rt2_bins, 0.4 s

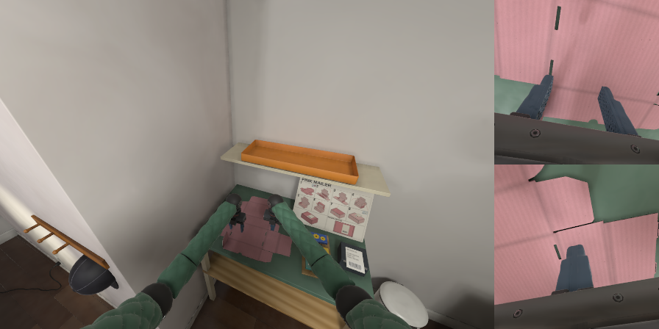R 861 -95 53, 0 0 -100, -28 -96 0, 0. L 833 120 66, -2 -4 -100, -28 -96 4, 60. Base. Camera 155 7 909, 86 6 -51, 7 -100 0

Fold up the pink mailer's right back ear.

0 151 85 130 128 128 128 255 141 119 120 133 126 128 115 128 128 128
